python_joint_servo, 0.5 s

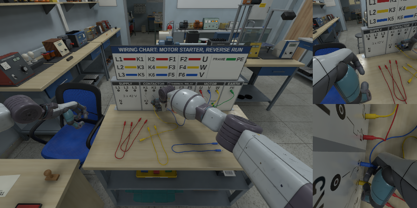R joints 79 13 -72 50 -117 56 -29, 967 21 875, 51 71 -48, -7 -52 -85, 0, tips 21 44 134, 28 69 137, 9 55 82. L joints 65 80 -62 113 71 -39 50, 648 372 1024, 4 -42 -91, -100 -8 -1, 12, tips 24 -35 133, 26 -81 135, 9 -54 93. Torso joints 531. Base. Head 0 38. Camera 160 1 1521, 79 0 -62, 0 -100 0
right.servo_j([1.384, 0.229, -1.255, 0.873, -2.037, 0.976, -0.511])
right.gripper.move(0.000)
right.move_thumb(0.021, 0.044, 0.134)
right.move_index(0.028, 0.069, 0.137)
right.move_middle(0.009, 0.055, 0.082)
left.servo_j([1.137, 1.391, -1.081, 1.970, 1.235, -0.679, 0.871])
left.gripper.move(0.012)
left.move_thumb(0.024, -0.035, 0.133)
left.move_index(0.026, -0.081, 0.135)
left.move_middle(0.009, -0.054, 0.093)
torso.move(0.531)
base.move(0.000, 0.000, 0.000)
head.move(-0.001, 0.663)

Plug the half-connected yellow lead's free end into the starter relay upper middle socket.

right.servo_j([1.368, 0.387, -1.283, 1.178, -2.067, 1.056, -0.433])
right.gripper.move(0.013)
right.move_thumb(0.024, 0.035, 0.133)
right.move_index(0.025, 0.081, 0.135)
right.move_middle(0.009, 0.055, 0.093)
left.servo_j([1.183, 1.168, -1.085, 2.057, 0.938, -0.880, 1.186])
left.gripper.move(0.013)
left.move_thumb(0.024, -0.034, 0.133)
left.move_index(0.026, -0.081, 0.136)
left.move_middle(0.009, -0.054, 0.092)
